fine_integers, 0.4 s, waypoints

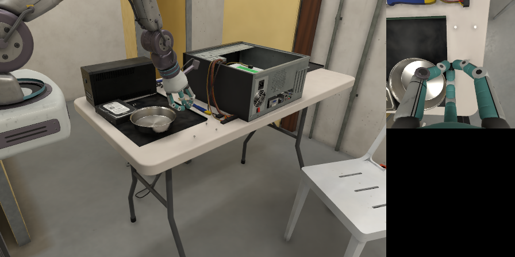R 504 43 96, 40 4 -91, -45 -86 -24, 6, tips 0 -8 123, 9 5 123, -8 5 123. Camera 13 -615 466, 55 68 -48, 78 -62 0
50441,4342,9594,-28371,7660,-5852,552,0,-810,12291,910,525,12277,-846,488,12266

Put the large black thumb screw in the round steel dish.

45412,11215,8881,-29850,5254,-2953,0,0,-248,12026,172,61,11909,-136,40,11897
